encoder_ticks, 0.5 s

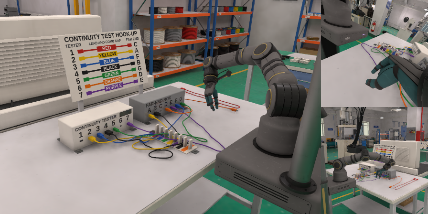R joints 55 66 47 63 -17 101 -100, 406 -172 63, -43 -4 -90, -9 100 0, 10, tips 13 23 105, 13 56 105, 5 36 62. Torso joints 514. Base. Camera -205 862 525, 63 -69 -37, -73 -68 3
2679,2799,2583,2767,1859,3200,906,10,13,23,105,13,56,105,5,36,62,514,0,0,2048

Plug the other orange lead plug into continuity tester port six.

2679,2801,2583,2765,1859,3201,905,11,13,23,105,13,56,105,5,36,61,514,4,-40,2048
